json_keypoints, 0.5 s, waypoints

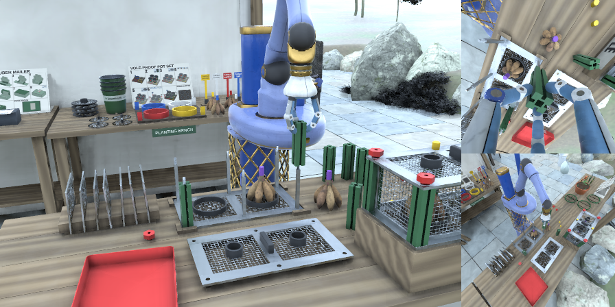R 498 -101 264, 0 0 -100, 100 0 0, 26, tips 0 -18 145, 20 11 146, -20 11 145. Base. Camera 1543 -587 584, -91 24 -33, 27 96 -3
{"arm": {"points": [497.2, -100.9, 384.4, 474.3, -101.1, 264.3, 520.8, -101.0, 264.4], "thumb": [0.0, -18.0, 144.6], "index": [19.9, 11.0, 145.6], "middle": [-20.2, 11.0, 145.3]}, "base": [0.0, 0.0, 0.000]}

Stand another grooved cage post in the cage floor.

{"arm": {"points": [497.2, -102.3, 359.4, 481.7, -101.2, 239.3, 513.4, -101.0, 239.4], "thumb": [0.0, -7.9, 139.6], "index": [-2.1, 4.0, 134.6], "middle": [0.7, 3.7, 135.3]}, "base": [0.0, 0.3, 0.000]}
